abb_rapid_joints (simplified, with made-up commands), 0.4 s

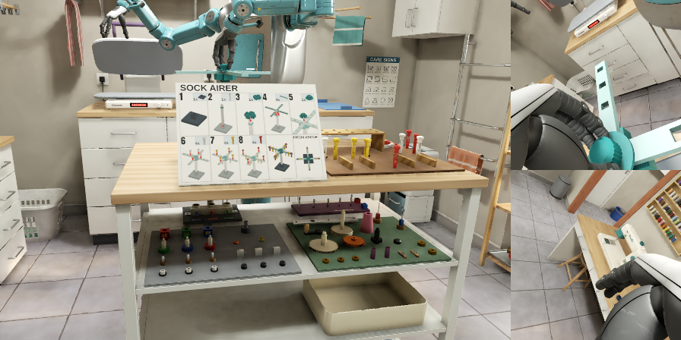R joints 21 68 26 97 70 -99 -3, 389 -551 1311, 0 0 -100, 100 0 0, 96, tips 15 -12 123, 21 106 124, 4 106 125. L joints 95 47 -97 94 124 -64 -61, 434 156 1193, 0 -1 -100, 16 99 -1, 26, tips 16 -26 124, 24 -66 125, 6 -66 126. Torso joints 498. Base. Camera 1560 1115 1208, -78 -56 -27, -59 81 2
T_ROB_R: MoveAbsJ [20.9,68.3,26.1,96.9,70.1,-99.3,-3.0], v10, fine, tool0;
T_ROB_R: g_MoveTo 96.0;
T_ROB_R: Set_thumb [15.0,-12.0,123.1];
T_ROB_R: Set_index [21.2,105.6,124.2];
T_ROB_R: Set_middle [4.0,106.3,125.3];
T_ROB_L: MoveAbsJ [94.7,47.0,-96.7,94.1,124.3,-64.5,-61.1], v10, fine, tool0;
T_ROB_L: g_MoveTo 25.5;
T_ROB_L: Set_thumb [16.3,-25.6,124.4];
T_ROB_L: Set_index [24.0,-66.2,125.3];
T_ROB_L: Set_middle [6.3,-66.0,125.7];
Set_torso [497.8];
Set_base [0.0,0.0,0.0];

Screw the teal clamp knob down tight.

T_ROB_R: MoveAbsJ [21.6,68.9,25.7,96.7,70.6,-99.5,-2.7], v10, fine, tool0;
T_ROB_L: MoveAbsJ [94.5,41.6,-95.9,86.2,129.0,-75.3,-76.5], v80, fine, tool0;
T_ROB_L: g_MoveTo 10.4;
T_ROB_L: Set_thumb [13.8,-36.1,121.9];
T_ROB_L: Set_index [23.5,-62.1,124.3];
T_ROB_L: Set_middle [6.4,-57.9,122.7];
Set_torso [493.5];
